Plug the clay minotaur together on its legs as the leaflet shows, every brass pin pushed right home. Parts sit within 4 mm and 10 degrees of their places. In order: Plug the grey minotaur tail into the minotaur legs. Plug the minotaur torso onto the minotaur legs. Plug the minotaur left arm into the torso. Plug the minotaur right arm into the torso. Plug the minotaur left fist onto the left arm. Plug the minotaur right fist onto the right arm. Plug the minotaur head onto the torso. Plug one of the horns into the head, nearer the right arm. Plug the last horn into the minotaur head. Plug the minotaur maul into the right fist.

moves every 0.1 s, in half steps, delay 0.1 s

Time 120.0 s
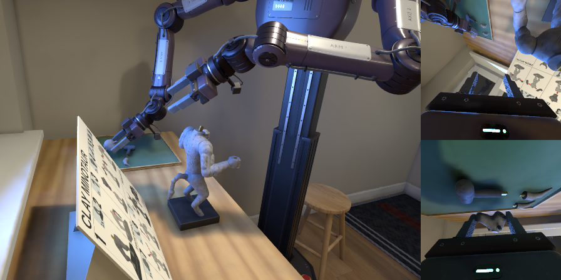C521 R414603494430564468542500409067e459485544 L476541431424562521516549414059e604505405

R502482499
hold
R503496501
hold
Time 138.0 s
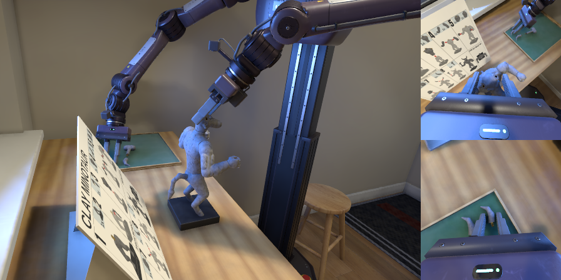C521 R419611475500587451400500500017e462493539 L497547417442581512531507595052e607472386

hold
hold
hold
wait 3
L509492500
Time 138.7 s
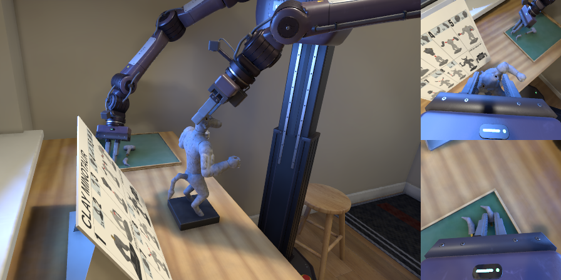C521 R419611476500587451400500500014e462493539 L497547417442581512531507595052e607472386

L517480497
L522464495503498501500
L522450490504498500500
R503492501 L507442487512494498482
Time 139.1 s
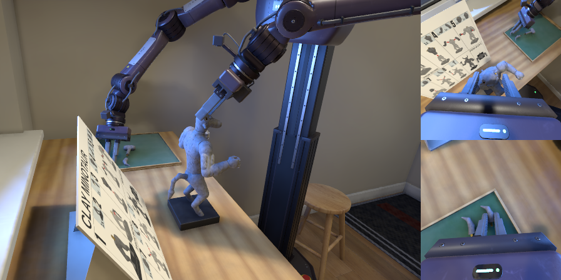C521 R419611475500587451400500500014e462493539 L499543416442580513530507595052e610470385

R503478501 L480442488522490495500
R501464502 L465450490524490494475
R501454502 L463464495522492495500
R503456501e490468519 L472474495519492497500
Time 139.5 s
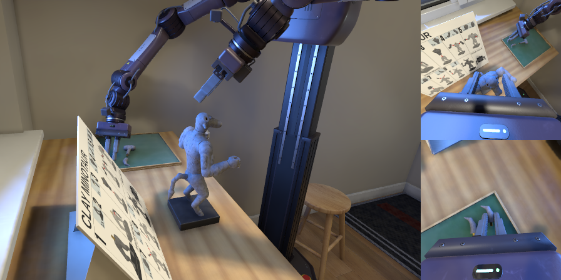C521 R419608475500587451400500500014e461490542 L497532413443580519525495597052e608465384

R504468500e490478508 L485484497512494500500
R505480497 L495492498505498502500
hold
R501496502 L503496501500500500500
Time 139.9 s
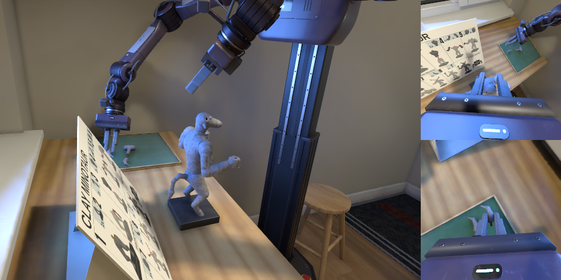C521 R419601475500587451400500500014e459485546 L491527413444578526520482596027e605465385

R501498502
hold
L503500501
hold
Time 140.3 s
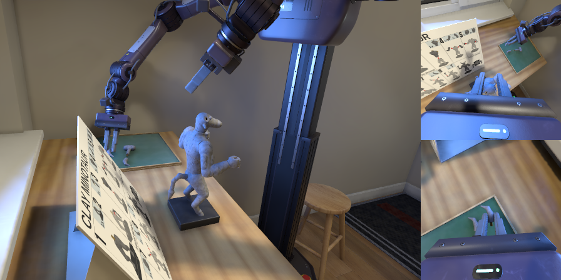C521 R419600475500587451400500500014e459484546 L491527413444579526520482596027e604465385

hold
hold
R511486491495496498500 L504498500520474491500
R521474479489490497500 L504498500540446482500
R533460465484482495500 L503500501549430477500
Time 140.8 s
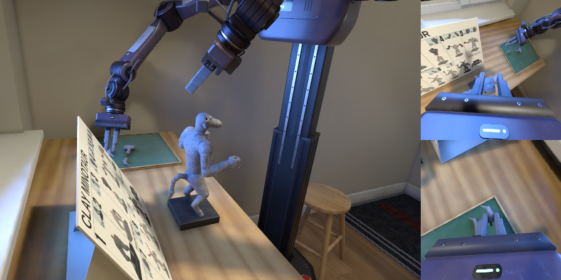C521 R420599475501586449400500499014e459484546 L491527412444578526511476596027e604466385

R543446453478478494500 L503498501554422474500e494520506
R547440449475476491500 L503498501558418472500
R548438446473474492500 L504498500560418471500
R548440446471476493500 L504500503561418473500
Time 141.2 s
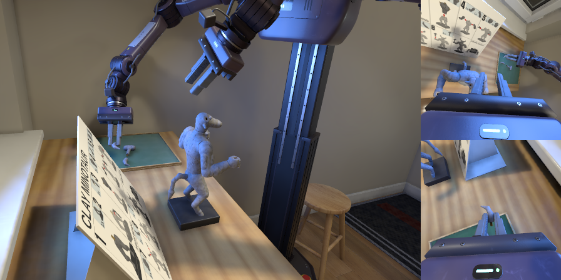C521 R428589465514577438402504483014e459481548 L491527412444579526453444568027e604471386

R549438448469476494500 L503498501558418472500
R550438450469476494500 L504498500558418472500
R550436450469478494500 L503498501558416472500
R549436448469480494500 L504500503558418472500
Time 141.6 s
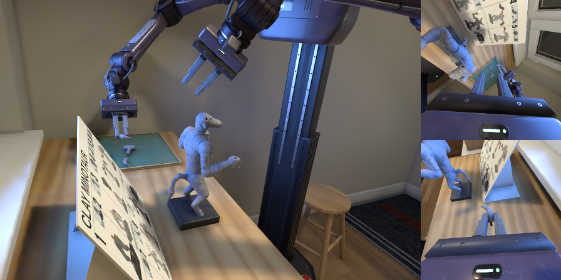C521 R438576453530561426407502464014e458480549 L491527412444579526418443497027e604477388

R547438449469480497500 L503498501559418474500
R548438450467482498500 L504498500561418473500
R547438453468482495500 L504500500560418471500
R539446460472484495500 L503500501558418472500e489516509
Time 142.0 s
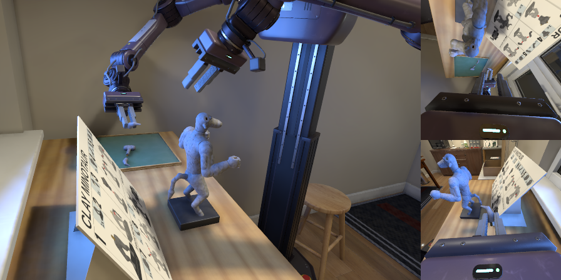C521 R447563443542543420413495452014e458482547 L491527412444578526430471435027e603484390

R532456466476490497500 L501498502556420473500
R524468477483494498500 L503498501553426475500
R517480489490496499500 L504498503546438479500
R508488493 L493502504532462487500
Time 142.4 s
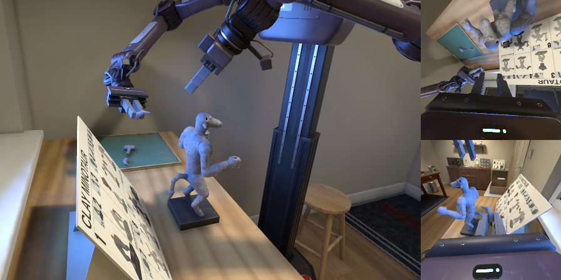C521 R455553434551526418418487445014e459484545 L491527412444579526482519404027e602488393

R505496497 L481506503519482494500
L467512507523488496500
L456516508528486496500
L455518514531486494500
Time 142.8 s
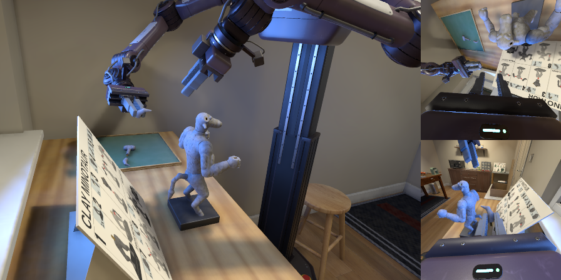C521 R456551433552523418418486444014e459485544 L486529413444577531511544411027e597490395

L457518517533486493500
L459520521533484493500
L463522525533486493500
L470524528533488493500
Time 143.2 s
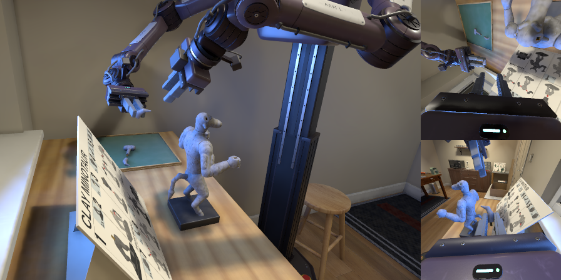C521 R456551433552523418418486444014e459485544 L475533417444570543523564427027e587492400

L473526529531488494500
L472528532527490494500
L473526533519494497500
L480520525509496500500
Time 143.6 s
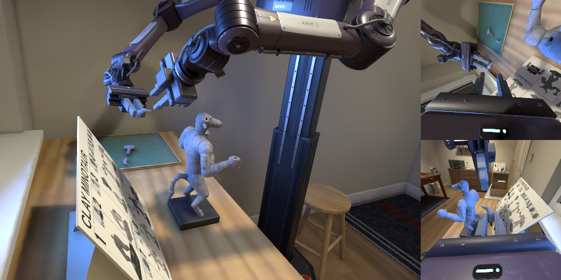C521 R456551433552523418418486444014e459485544 L468540423443562554533578446027e579494406

L488514516
L498506508
hold
L505498502
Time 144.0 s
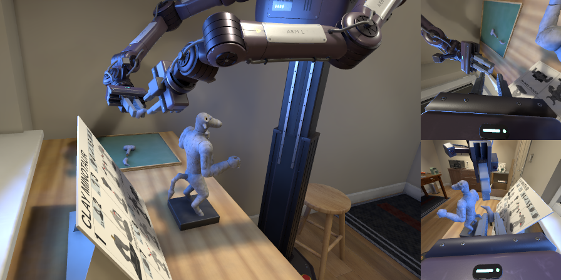C521 R456551433552523418418486444014e459485544 L464543427442560556534580450027e575495409

hold
hold
hold
hold
L496506509500502500500
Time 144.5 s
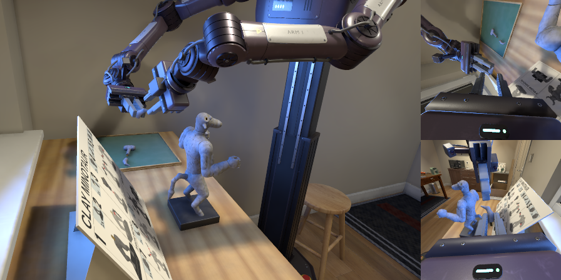C521 R456551433552523418418486444014e459485544 L464543427442560556534580450027e575495409

L488516516
L486518519
L486516519498502501500
L490514515
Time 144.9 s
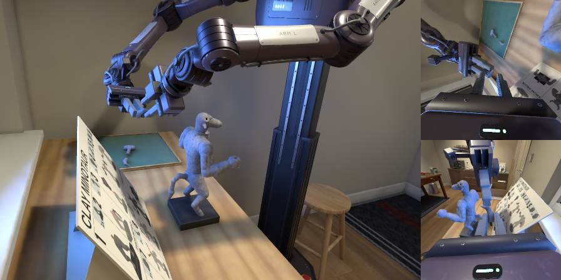C521 R456551433552523418418486444014e459485544 L461546429443560557534580450027e571494412

L497508511
L501502506
hold
hold
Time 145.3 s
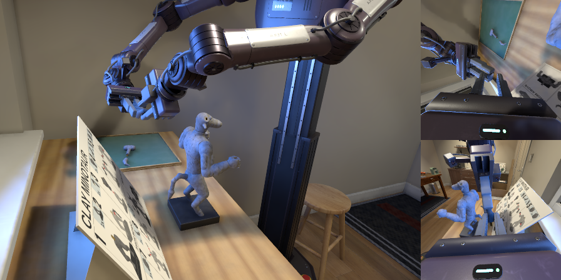C521 R456551433552523418418486444014e459485544 L458549432444560557533579449027e568493414

L504498500500500500473
hold
hold
hold
